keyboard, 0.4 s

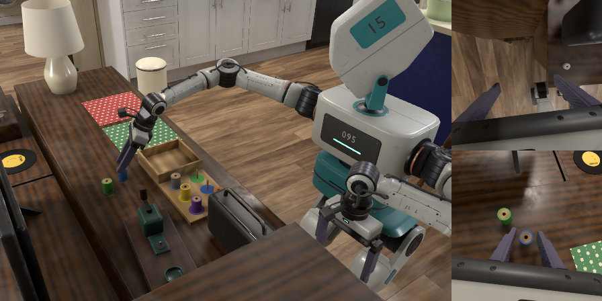R -341 848 1172, -49 87 -12, -23 1 97, 49. L 308 787 700, 0 100 0, -61 0 79, 128. Base. Camera 1659, 2 55 83, 100 -3 0

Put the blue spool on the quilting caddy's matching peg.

R> f28 z6
